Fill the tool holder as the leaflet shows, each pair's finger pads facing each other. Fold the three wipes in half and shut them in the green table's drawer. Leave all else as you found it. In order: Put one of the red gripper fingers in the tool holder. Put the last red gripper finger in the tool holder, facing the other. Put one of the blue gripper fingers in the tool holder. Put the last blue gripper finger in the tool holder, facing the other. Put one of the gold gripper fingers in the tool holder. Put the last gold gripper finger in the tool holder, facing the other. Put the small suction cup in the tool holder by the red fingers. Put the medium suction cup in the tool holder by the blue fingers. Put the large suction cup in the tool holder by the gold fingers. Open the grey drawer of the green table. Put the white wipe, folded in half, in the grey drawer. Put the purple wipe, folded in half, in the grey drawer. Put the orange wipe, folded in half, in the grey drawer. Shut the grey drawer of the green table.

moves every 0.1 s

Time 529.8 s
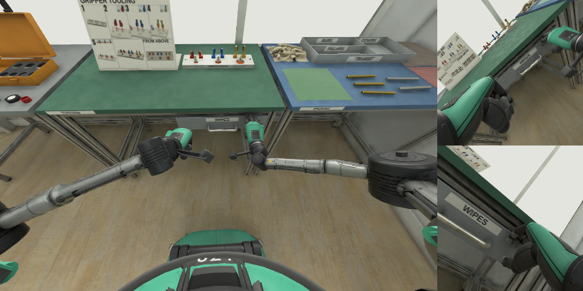C555 R535633367498565576498424565040t515521625i521573626m504580626r487573622l472573610e594571276 L475610319500599514491514401000t521456580i518452624m506457575r490460566l478462560e395576252 E497546

R502496473497499500500t500482500i500518500m500512500r500516500l501516499
R503492475495499500500t500481500i500518500m500509501r500518500l502514497
R505488476493500500500t500481499i500517499m500513500r500519500l501512496
R506486477493500499500t500483498i500515498m500514499r500515500l500513495e519484491
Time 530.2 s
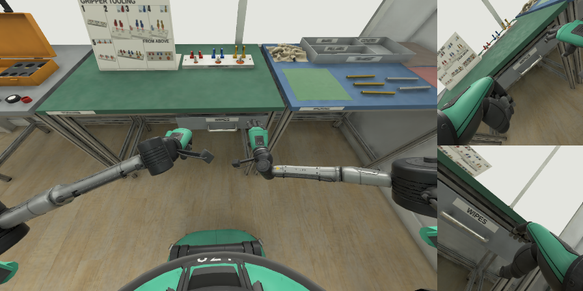C555 R536630355497570571498429570083t515498625i521596626m504596626r487595622l473594607e602568272 L475610319500599514491514401000t521456580i518452624m506457575r490460566l478462560e394576252 E497546

R506486477492500499500r500509500l499511495e518484492
R506485478492500500500m500505500r500507500e518485490
R506486478492500500500e517486489
R506485478493500500500
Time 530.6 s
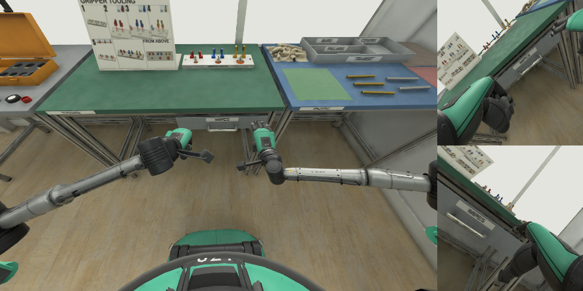C555 R539624345498578563497437578096t515487623i521605624m504606625r487607622l472604602e610561267 L475610319500599514491514401000t521456580i518452624m506457575r490460566l478462560e394576252 E497546

R505486477492500500500
R505486477492500500500
R505486479493500500500
R505489483494500500500
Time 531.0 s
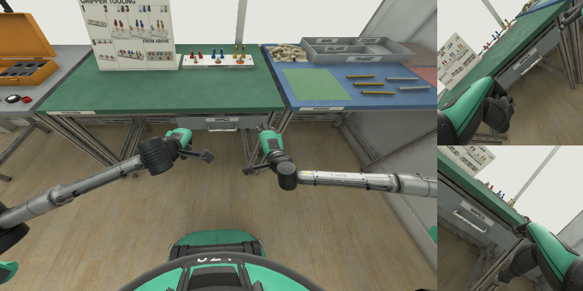C555 R541618335498584554497446584096t515487623i521605624m504606625r487607622l472605602e616555262 L475610319500599514491514401000t521456580i518452624m506457575r490460566l478462560e394576252 E497546

R504492487495500500500
R502496493
hold
hold
hold
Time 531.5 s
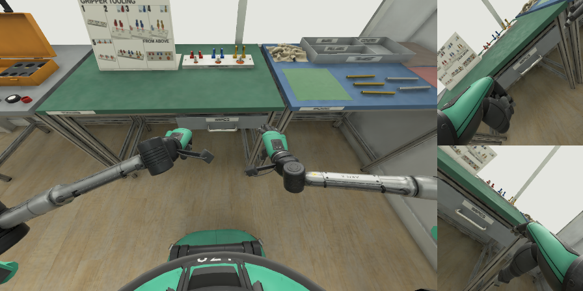C555 R542616332498587550497450586096t515487623i521605624m504606625r487607622l472605602e618553259 L475610319500599514491514401000t521456580i518452625m506457575r490460566l478462560e395576252 E497546

hold
Lt500500501i499498501
Lt499500513i499486503m500500507r500500502
Lt497514535i500471505m499491529r500503518l501502510
Lt495541542i501456502m498463546r498481546l499494534
Lt495553529i503457499m498440541r497448552l494465548
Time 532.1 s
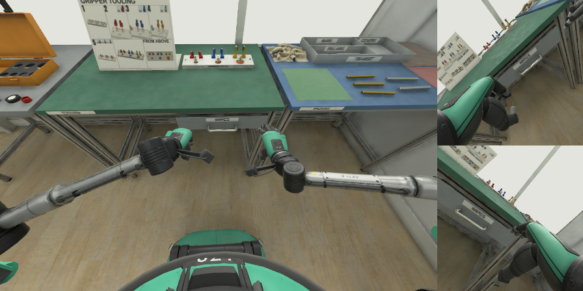C555 R542616332498587550497450586096t515487623i521605624m504606625r487607622l472605602e618553259 L475610319500599514491514401036t517479621i517420629m504438614r489456601l477463583e395576252 E497546

Lt497540510m499454522r498433534l492437533
Lt499521499i503481496m500473504l496442509
Lt500508498m500488499r500480499l499467494
Li501493498r500493499l501488494
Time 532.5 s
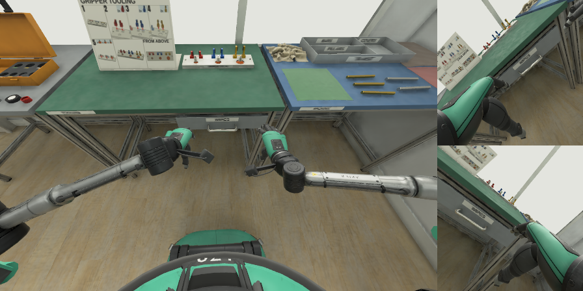C555 R542616332498587550497450586096t515487623i521605624m504606625r487607622l472605602e618553259 L475610319500599514491514401096t515511623i521397625m504396625r488396622l472399604e395576252 E497546

hold
hold
hold
hold
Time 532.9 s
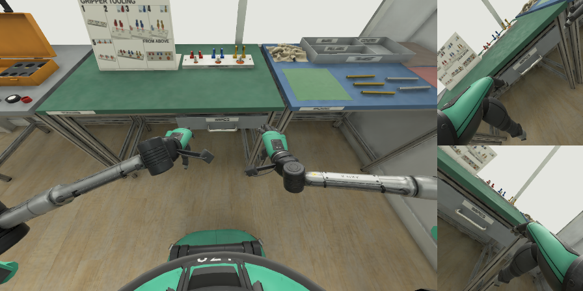C555 R542616332498587550497450586096t515487623i521605624m504606625r487607622l472605602e618553259 L475610319500599514491514401096t515512623i521394624m504394625r487393622l472395602e395576252 E497546

hold
hold
hold
hold
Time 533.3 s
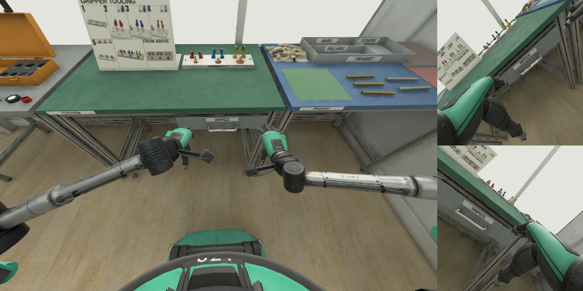C555 R542616332498587550497450586096t515487623i521605624m504606625r487607622l472605602e618553259 L475610319500599514491514401096t515512623i521394624m504394625r487393622l472395602e395576252 E497546

hold
hold
hold
hold
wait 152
done
